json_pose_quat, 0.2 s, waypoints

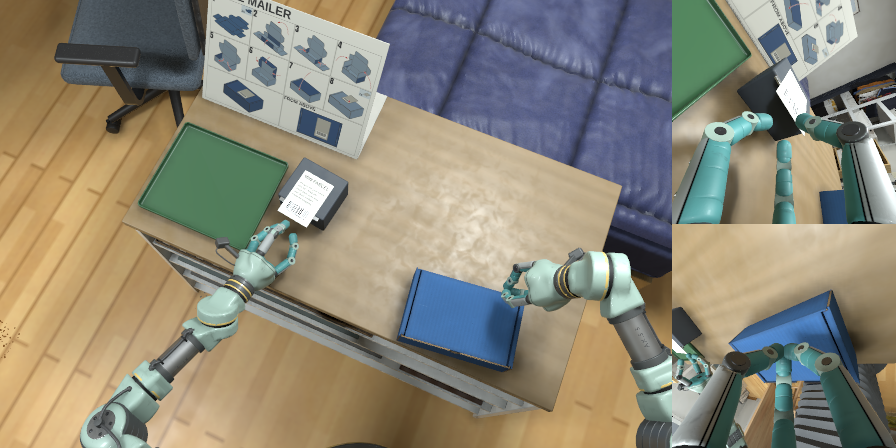R 606 -175 879, 4 40 -91, -91 -36 -21, 0, tips 0 -8 147, 6 4 147, -7 4 147. L 664 307 811, 91 -35 -21, 20 -8 98, 30, tips 0 23 146, 20 -12 146, -20 -11 146. Base. Camera 267 112 2052, 33 7 -94, 19 -98 0
{"right": {"position": [0.606, -0.175, 0.879], "rotation": [0.186, -0.821, 0.532, 0.093], "gripper": 0.000, "thumb": [0.000, -0.008, 0.147], "index": [0.006, 0.004, 0.147], "middle": [-0.007, 0.004, 0.147]}, "left": {"position": [0.664, 0.307, 0.811], "rotation": [0.518, 0.641, 0.441, 0.356], "gripper": 0.030, "thumb": [0.000, 0.023, 0.146], "index": [0.020, -0.012, 0.146], "middle": [-0.020, -0.011, 0.146]}, "base": [0.000, 0.000, 0.000]}

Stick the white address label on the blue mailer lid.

{"right": {"position": [0.606, -0.175, 0.878], "rotation": [0.187, -0.818, 0.536, 0.093], "thumb": [0.000, -0.003, 0.145], "index": [0.001, 0.001, 0.144], "middle": [-0.001, 0.001, 0.144]}, "left": {"position": [0.697, 0.293, 0.811], "rotation": [0.518, 0.639, 0.444, 0.355], "gripper": 0.023, "thumb": [0.000, 0.019, 0.146], "index": [0.016, -0.010, 0.146], "middle": [-0.016, -0.009, 0.146]}}
